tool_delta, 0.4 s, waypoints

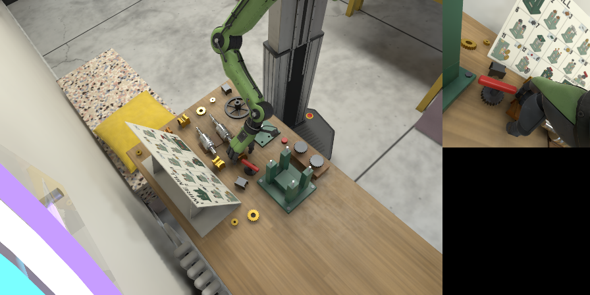R -28 1054 565, 4 100 3, -85 5 -53, 54, tips 15 19 124, 21 97 125, 4 79 126, -12 86 122. Base. Camera 1071, -10 86 50, 99 11 0

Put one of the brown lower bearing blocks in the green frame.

R500506500499501500492t500507499i500495501m500498499r500501500 B500500500
